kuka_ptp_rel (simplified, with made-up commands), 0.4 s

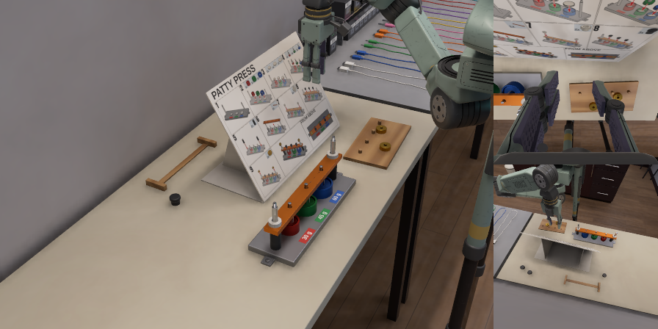R joints 47 112 -55 110 -55 112 -102, 571 97 1089, 0 0 -100, -1 -100 0, 44. Torso joints 608. Base. Camera -11 1366 1756, 44 -70 -56, -86 -51 -4

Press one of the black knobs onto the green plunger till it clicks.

PTP_REL {A1 16.04, A2 -0.20, A3 -0.57, A4 1.25, A5 -0.13, A6 -1.00, A7 -15.36}
SET_torso({t1 1.5})
SET_base({forward 0.3, left -0.1, turn_left -0.01})
